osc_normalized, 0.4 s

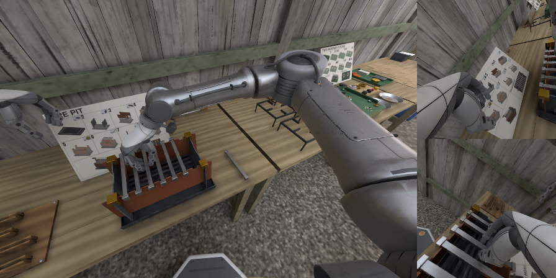R 431 187 179, -8 -3 -100, -38 92 0, 11, tips 16 34 135, 25 63 136, 6 61 134, -11 63 131. L 497 453 299, 0 0 -100, -97 26 0, 40, tips 14 -23 134, 25 -78 135, 7 -79 136, -11 -79 131. Base. Camera 134 -3 597, 69 -5 -72, -7 -100 0

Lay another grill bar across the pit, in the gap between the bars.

[0.003, -0.001, 0.003, 0.000, 0.000, 0.000, 0.31, -0.008, -0.042, 0.000, 0.000, 0.064, -0.007, 0.000, 0.107, -0.001, 0.000, 0.070, 0.006, 0.001, -0.002, 0.000, 0.000, 0.000, 0.000, 0.24, 0.000, 0.000, 0.000, 0.000, 0.000, 0.000, 0.000, 0.000, 0.000, 0.000, 0.000, 0.000, 0.000, 0.000, 0.000]
